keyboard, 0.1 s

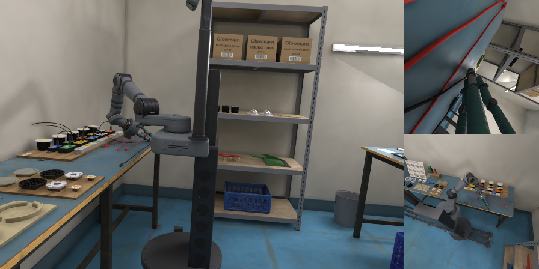R -319 342 1838, 64 49 59, -40 -44 80, 23. Base. Camera 1124, 1 16 99, 100 -6 0

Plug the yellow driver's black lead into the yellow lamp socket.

> x10
